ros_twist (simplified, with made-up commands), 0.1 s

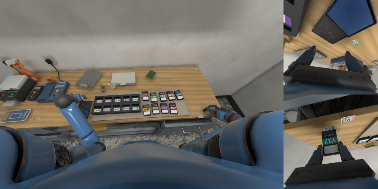R 348 -521 70, 72 1 -70, -1 100 0, 51. L 465 450 76, 48 29 -82, -52 85 0, 94. Base. Camera 99 -3 690, 54 -3 -84, -6 -100 0

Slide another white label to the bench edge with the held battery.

right_twist: {linear: {x: -0.010, y: -0.002, z: 0.000}, angular: {x: 0.00, y: 0.00, z: 0.00}}
right_gripper: {position: 0.044}
left_twist: {linear: {x: 0.000, y: 0.000, z: 0.000}, angular: {x: 0.00, y: 0.00, z: 0.00}}
left_gripper: {position: 0.094}
cmd_vel: {linear: {x: 0.000, y: 0.000}, angular: {z: 0.00}}
